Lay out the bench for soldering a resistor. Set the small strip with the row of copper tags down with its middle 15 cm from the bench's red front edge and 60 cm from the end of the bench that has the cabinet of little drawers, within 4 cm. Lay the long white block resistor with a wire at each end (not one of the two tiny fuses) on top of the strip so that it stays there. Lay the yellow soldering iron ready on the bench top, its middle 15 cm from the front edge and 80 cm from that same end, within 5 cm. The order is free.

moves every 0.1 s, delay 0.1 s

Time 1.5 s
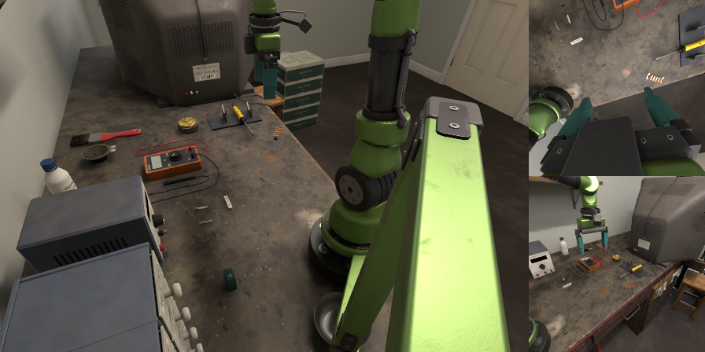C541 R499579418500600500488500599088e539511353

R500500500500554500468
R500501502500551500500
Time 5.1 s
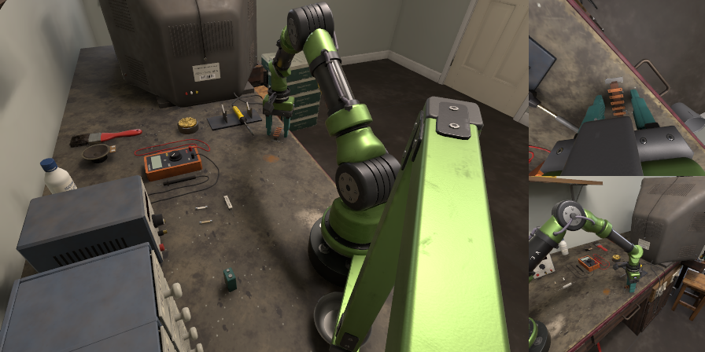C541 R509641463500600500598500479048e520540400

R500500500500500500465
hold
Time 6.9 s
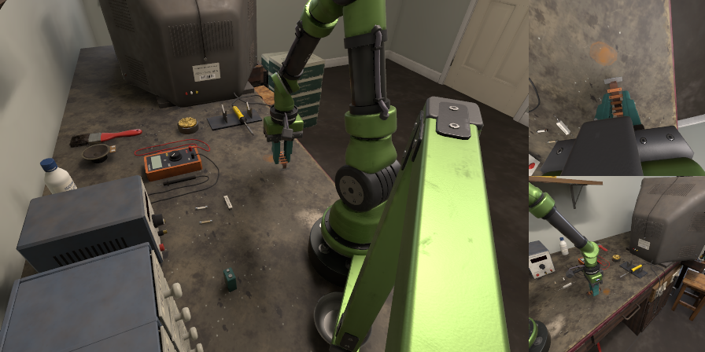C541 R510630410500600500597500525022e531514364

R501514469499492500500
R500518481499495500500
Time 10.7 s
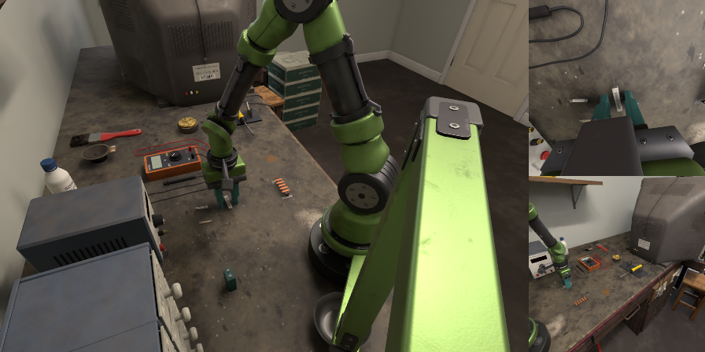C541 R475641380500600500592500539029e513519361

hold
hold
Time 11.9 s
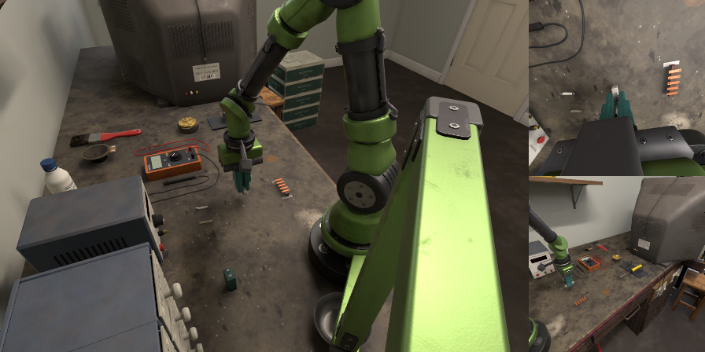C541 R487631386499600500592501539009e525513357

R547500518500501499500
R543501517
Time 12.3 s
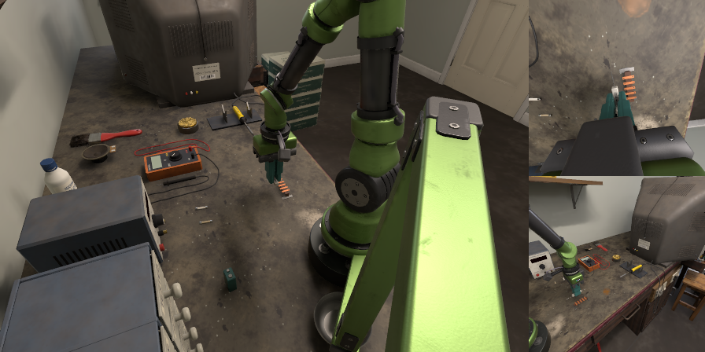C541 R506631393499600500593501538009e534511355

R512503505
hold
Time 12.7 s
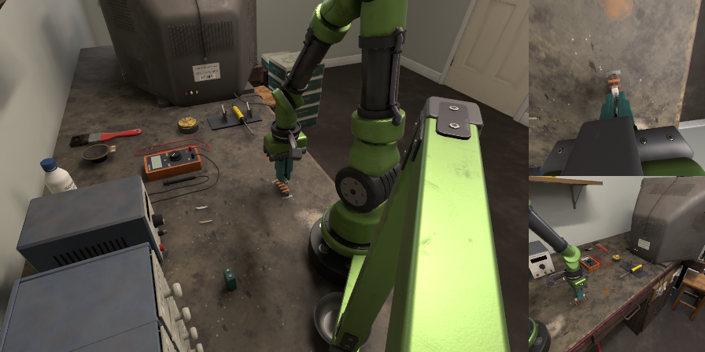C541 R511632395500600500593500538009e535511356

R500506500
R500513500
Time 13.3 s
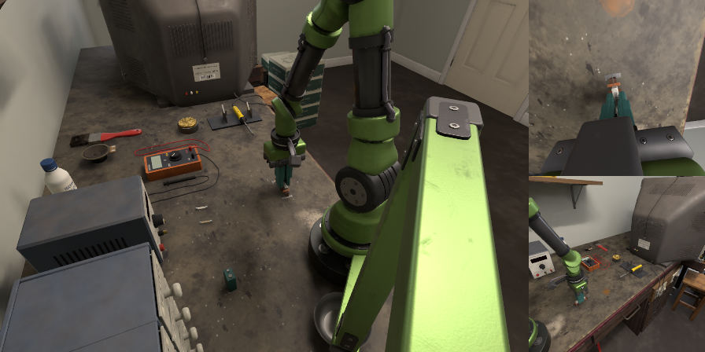C541 R511637395500600500593500538009e532513360

hold
R499500500
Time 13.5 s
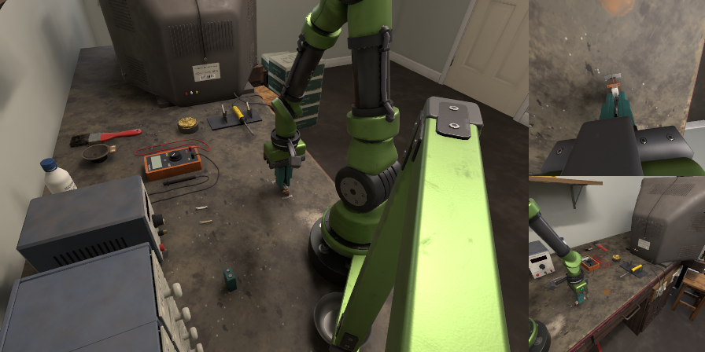C541 R511637395500600500593500538009e531513361

hold
hold
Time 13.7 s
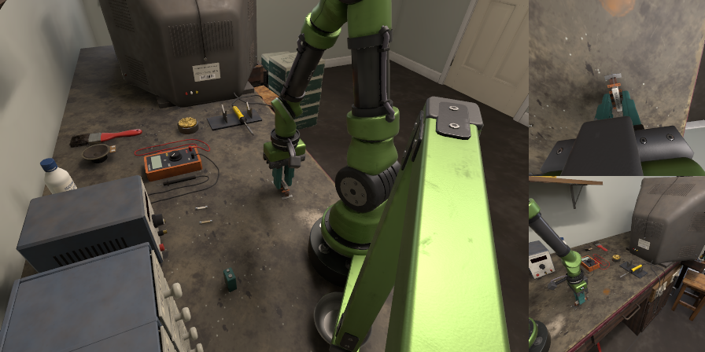C541 R511637395500600500593500538021e531513361

hold
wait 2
R500485502
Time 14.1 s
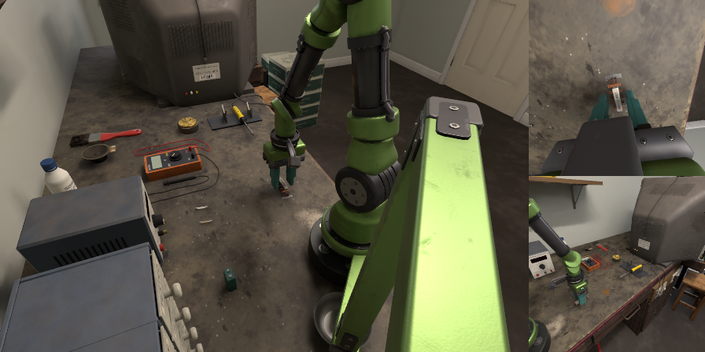C541 R511637395500600500593500538034e531513361

R498471508501500500500
R491470523502500501500
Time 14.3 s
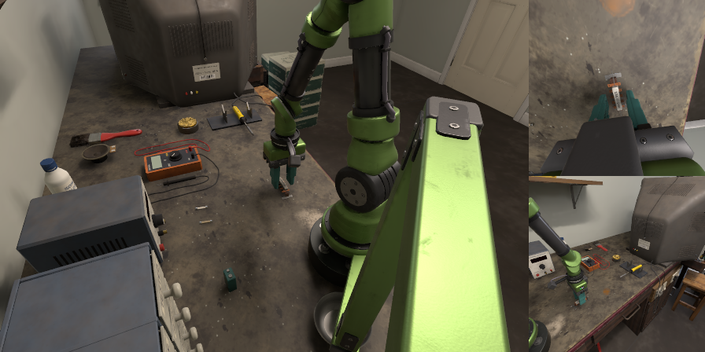C541 R511636395500600500593500538034e533512359

R485477539503500501500
R481487548503500501500
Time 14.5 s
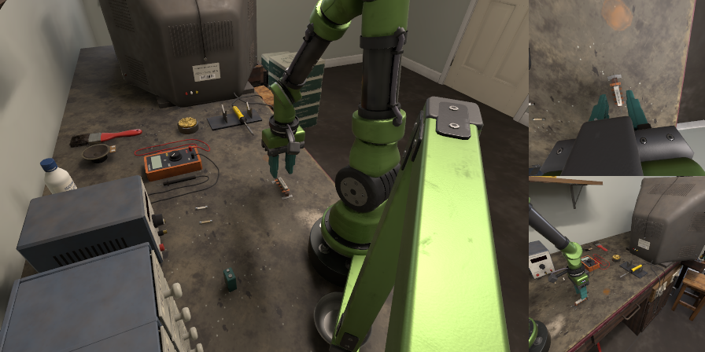C541 R509628400499600502593500538034e536511355

R480495551503500502500
R480498552504500502500
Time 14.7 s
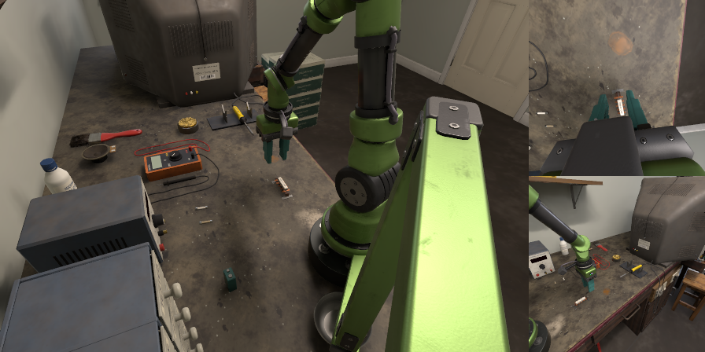C541 R505624410499600504593500538034e533512360

R480499553504500501500
R479499553504500501500e486516532
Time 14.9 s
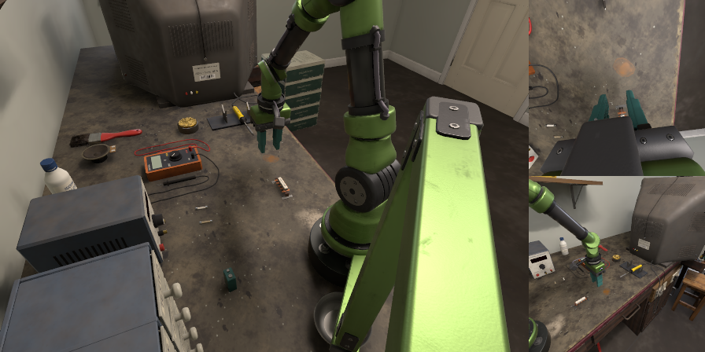C541 R500624421497600506593500538034e528515366

R479499552504500502500e488517531
R479499552504500502500
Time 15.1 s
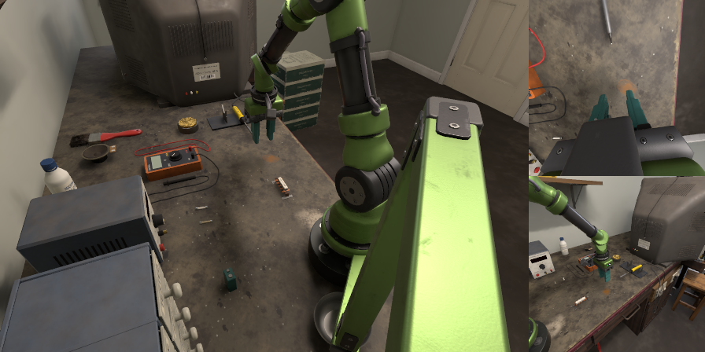C541 R497624430497600508592500538034e525519373

R480499553505499502500
R480499554505499502500
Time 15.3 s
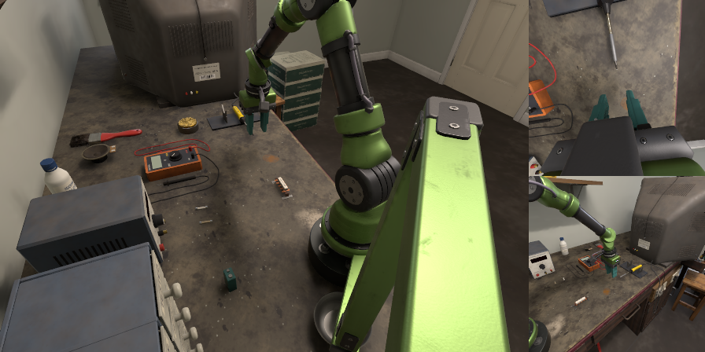C541 R491623444495599511592500538034e522523380

R479499553504500502500
R479499552504500502500
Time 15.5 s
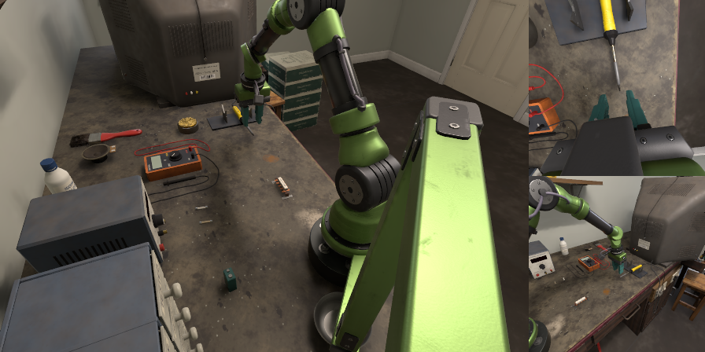C541 R487623456494599514592500539034e519528386

R480499552504500502500
R481499550504500502500
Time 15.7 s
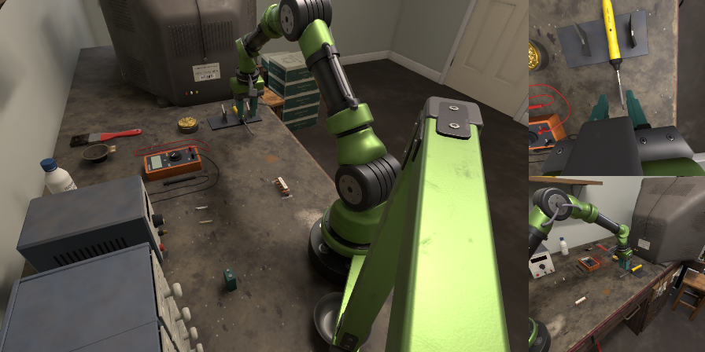C541 R482623467493598516592500539034e516535393

R482500547504500501500
R485503538504500501500
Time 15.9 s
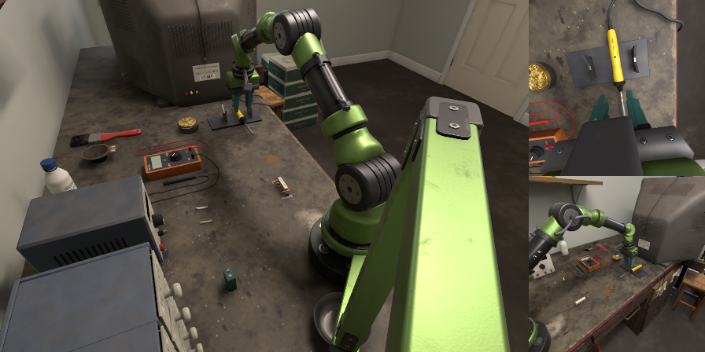C541 R478623478492598519592500539034e513544399

R489506526
R494505514
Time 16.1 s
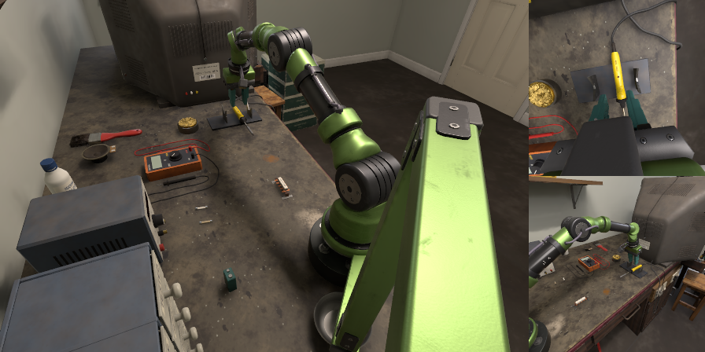C541 R474623486491597521592500539034e511554405

hold
hold
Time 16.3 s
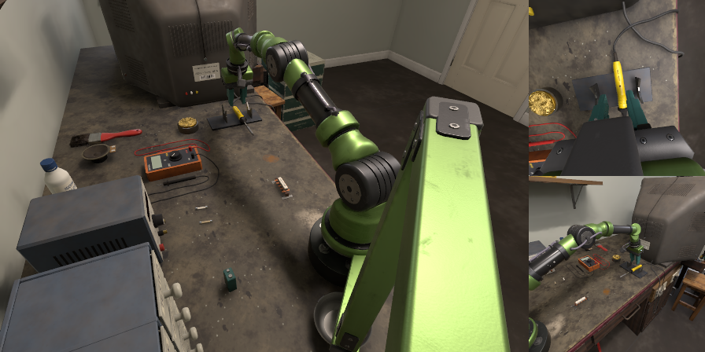C541 R473624490491597521592500539034e510559407

hold
R503511502500501501500
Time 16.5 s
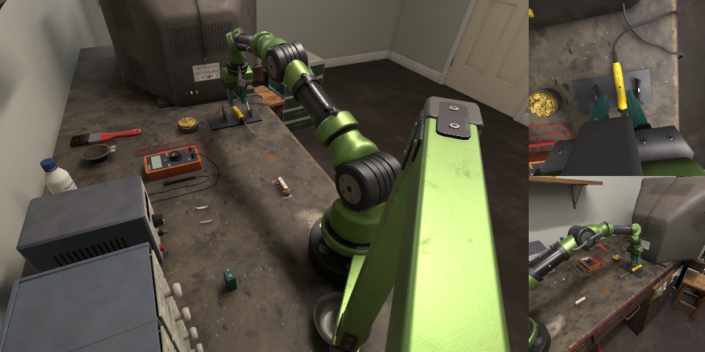C541 R473624490491597522592500539034e510559407

R506521503
R505526502500501500500
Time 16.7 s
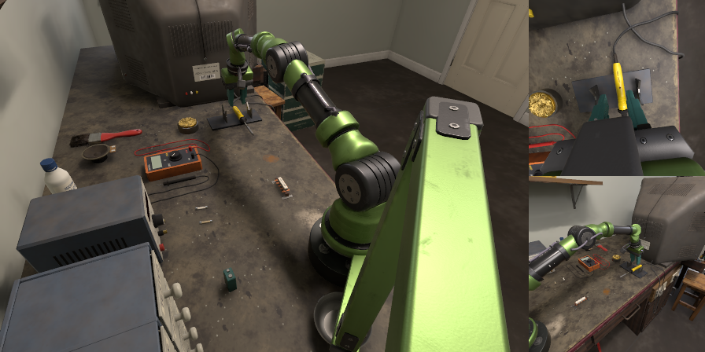C541 R473626490491597522592500538034e511560408

R501525500
R500520500
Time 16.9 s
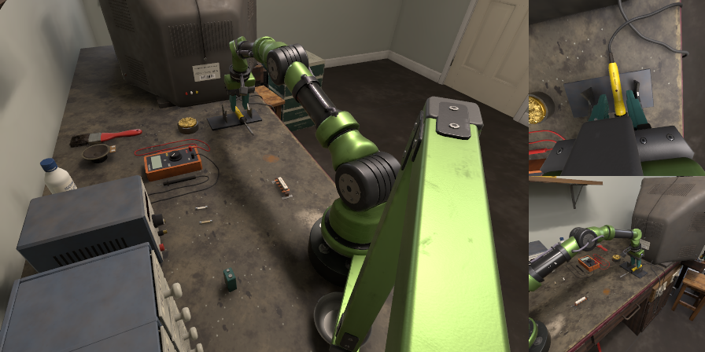C541 R474632491491597522593500538034e511561408

R500514500
R500506500
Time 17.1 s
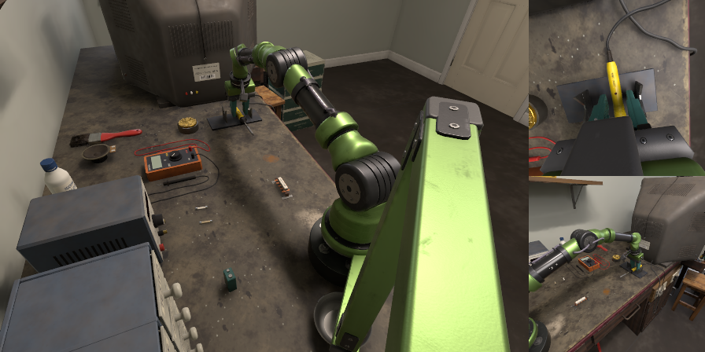C541 R474636491491597522593500537034e511563409

hold
R500500500
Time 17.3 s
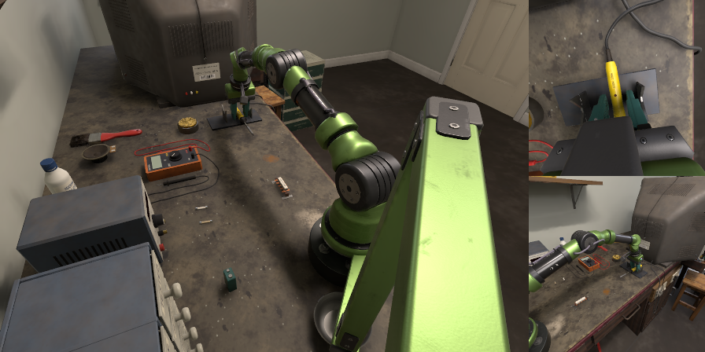C541 R474638491491597522593500537034e510564409

R500500500500500500466
hold
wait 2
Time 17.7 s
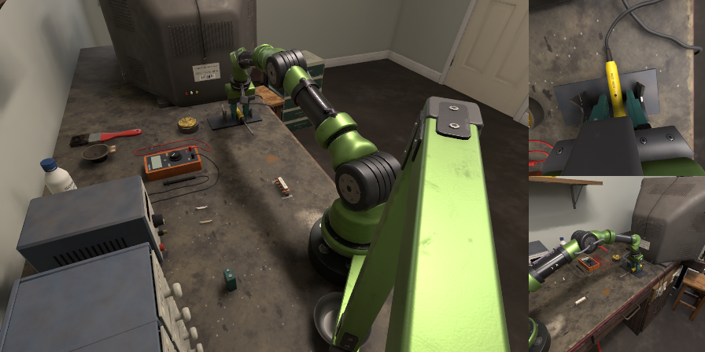C541 R474638491491597522593500537034e510564409

hold
hold
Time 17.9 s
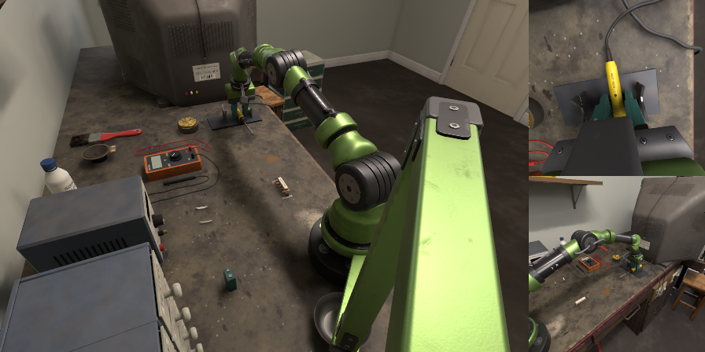C541 R474638491491597522593500537022e510564409

hold
hold
R502488495
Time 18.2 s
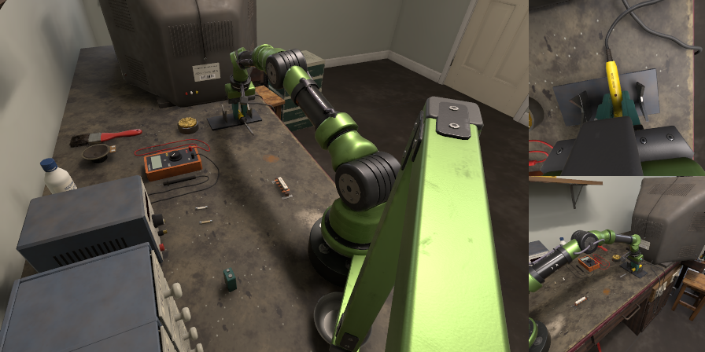C541 R474638491491597522593500537020e510564409

R505477487
R508479474
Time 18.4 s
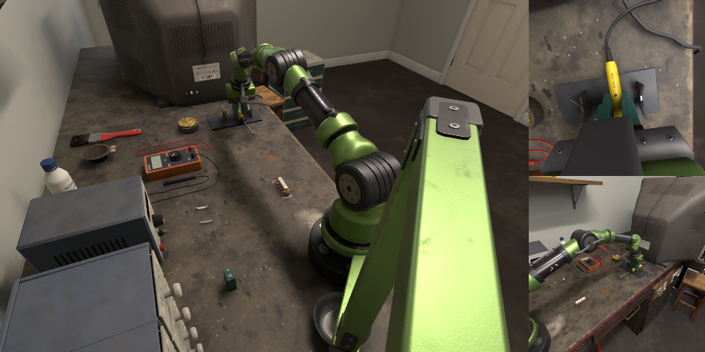C541 R475637490491597522593500537020e511561408

R512488461
R515494454
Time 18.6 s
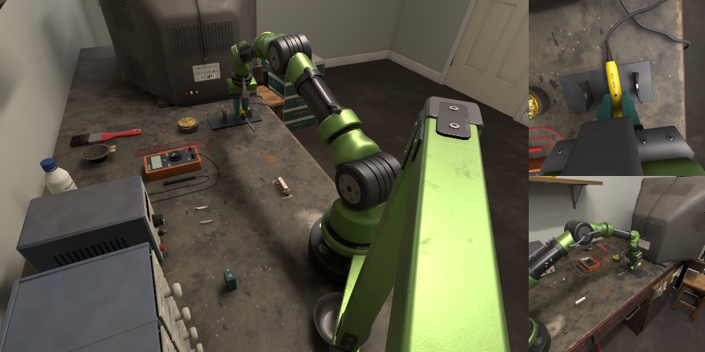C541 R477632485491597522593500537020e512552404

R516498451
R516502453
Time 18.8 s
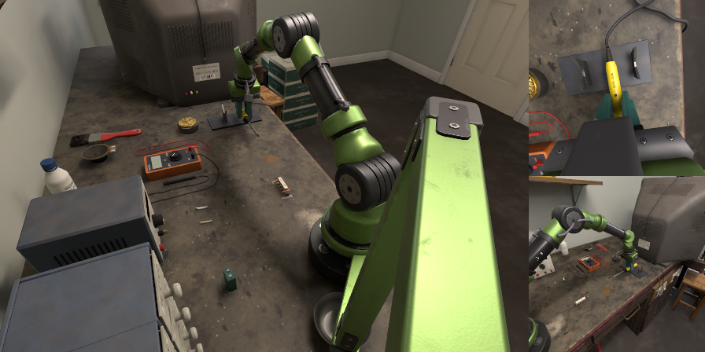C541 R480630475490597523593500537020e514541398

R514504457
R512508464
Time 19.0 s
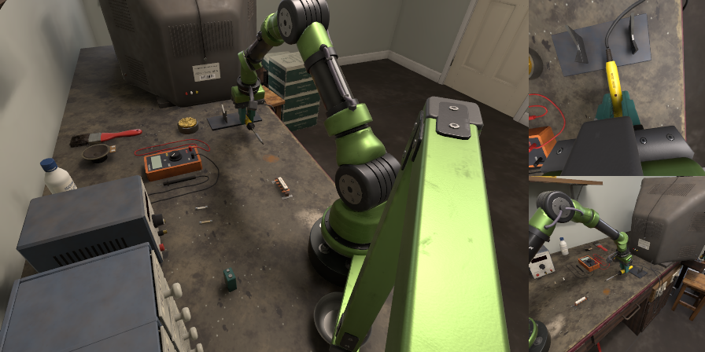C541 R483630467490597523593500537020e516533391

R510513471
R506517482
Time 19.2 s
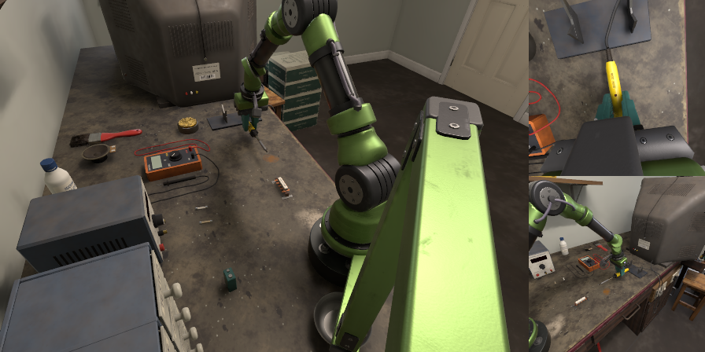C541 R486632457491597523593500537020e518529387

R502518491
R501515496
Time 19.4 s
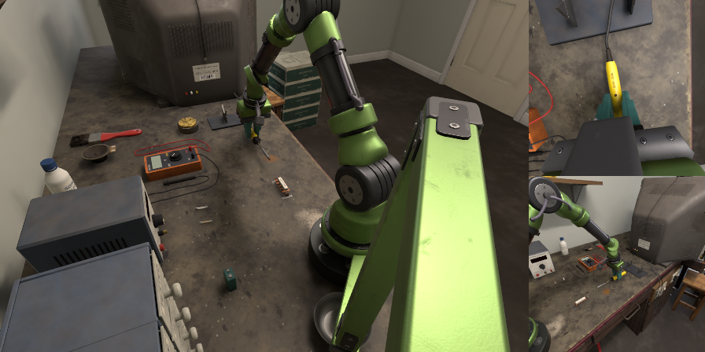C541 R488634453491597523593500537020e518528386

R501509499
R500504500
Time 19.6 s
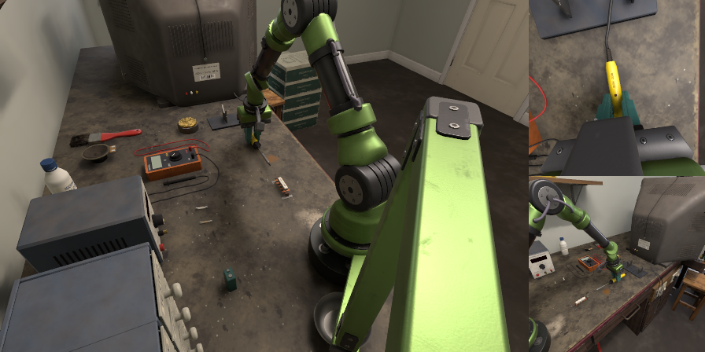C541 R488639451491597522593500537020e517530387

hold
R500500500
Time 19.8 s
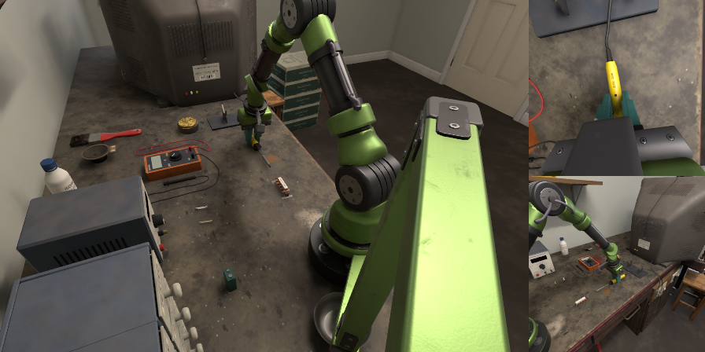C541 R488640451491597522593500537020e517530388

hold
hold
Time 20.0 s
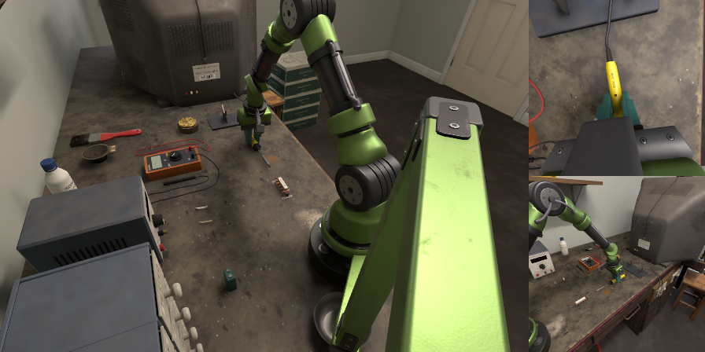C541 R488640451491597522593500537020e517530388

hold
hold
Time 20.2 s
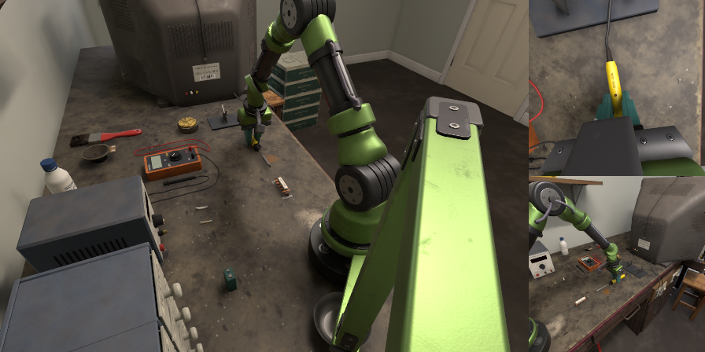C541 R488640451491597522593500537020e517530388

hold
hold
hold
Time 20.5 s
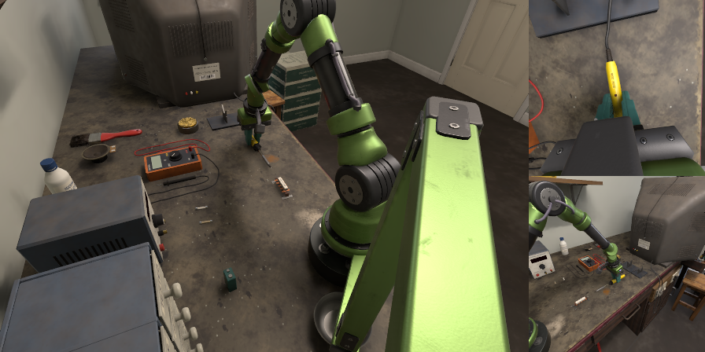C541 R488640451491597522593500537020e517530388

hold
R500500500500500500524
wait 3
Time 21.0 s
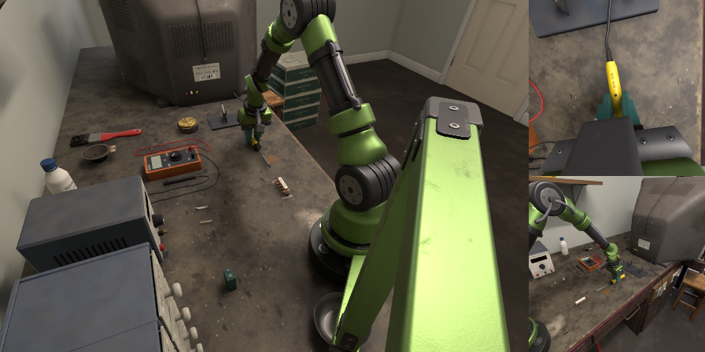C541 R488640451491597522593500537020e517530388

hold
hold
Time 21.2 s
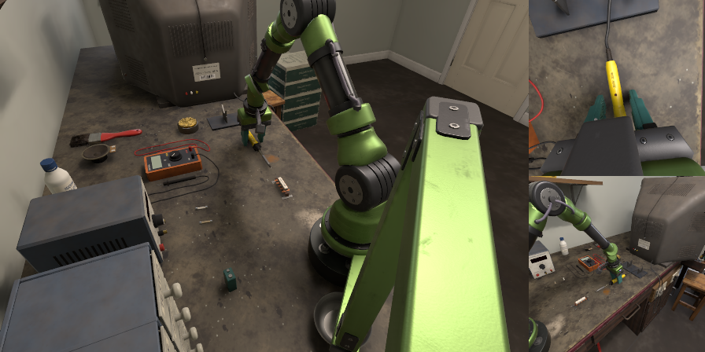C541 R488640451491597522593500537044e517530388

R500496500500500500540
R500484500500500500540
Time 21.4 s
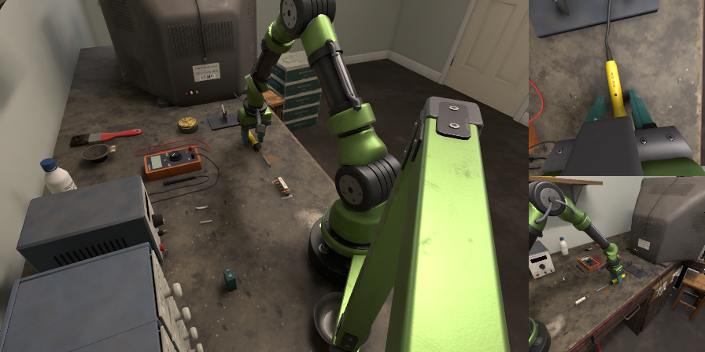C541 R488640451491597522593500537044e517530388

R501472498500500500536
R502463495
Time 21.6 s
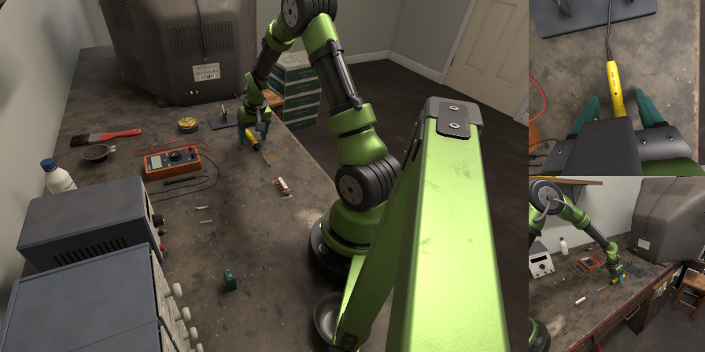C541 R488637451491597522593500537072e517529387

R503460491
R505462488
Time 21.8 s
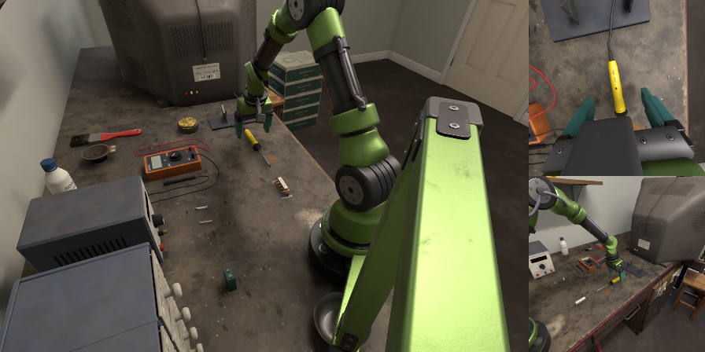C541 R488629450491597522593500537084e520525382

R505467488
R504475490
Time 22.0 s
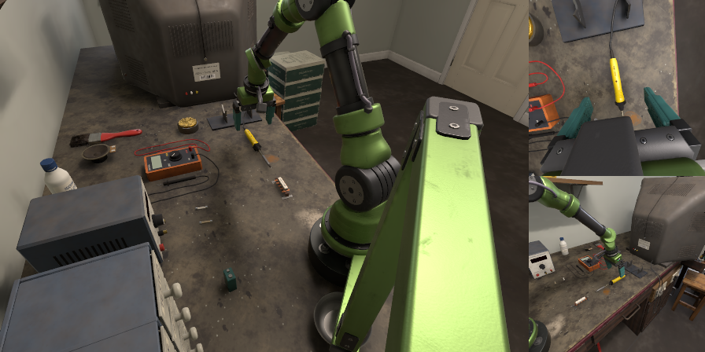C541 R489621448491597522593500537094e523521377

R503484492
R502493496
